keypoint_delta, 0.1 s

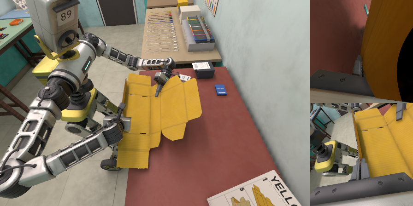R -206 578 406, -14 61 78, 98 20 1, 3. L -26 620 574, -39 43 -82, -63 -77 -11, 3. Base. Camera 731, -5 77 64, 100 7 0

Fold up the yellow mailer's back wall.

R514511514502504496493503496 L496497509517519500517507498 B500500500
